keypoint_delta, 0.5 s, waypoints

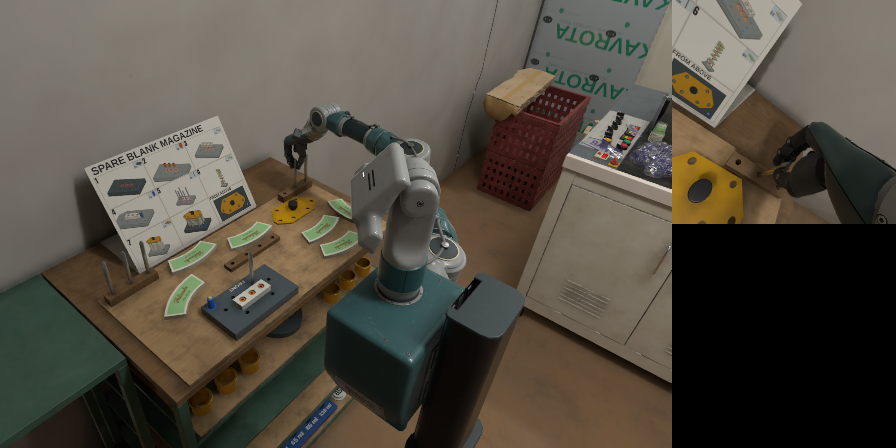R -86 819 1355, 0 100 0, -77 1 64, 2, tips 15 37 124, 24 53 125, 7 54 125, -10 41 64, -21 39 58. Base. Camera 936, 3 61 79, 100 -5 0

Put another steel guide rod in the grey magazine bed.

R499452492497500503504500497t501507498i499497499m500498499r500500495l500500496 B500499500
